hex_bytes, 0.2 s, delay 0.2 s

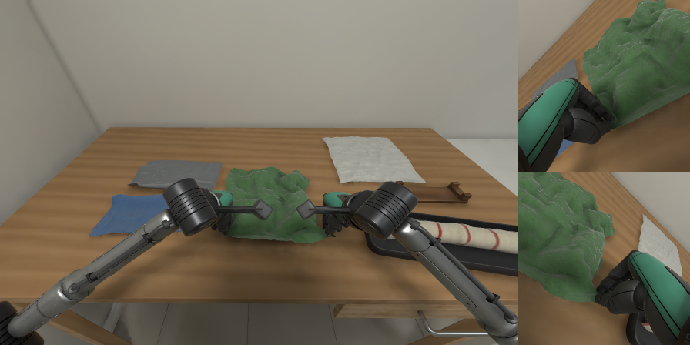R 163 424 289, 0 100 0, 3 0 100, 0, tips 13 40 125, 17 52 126, 3 50 126, -13 47 122, -28 49 109. L -79 423 291, 0 100 -1, -3 -1 -100, 0, tips 13 -40 124, 19 -52 126, 4 -45 124, -13 -47 122, -28 -49 109. Base. Head 0 35. Camera 1336, 0 65 76, 100 0 0

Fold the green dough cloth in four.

7FC7B786B800800800FE98008008008008008008008008008008008008008008007F883C871800800800FFF800800800800800800800800800800800800800800800800800800800800
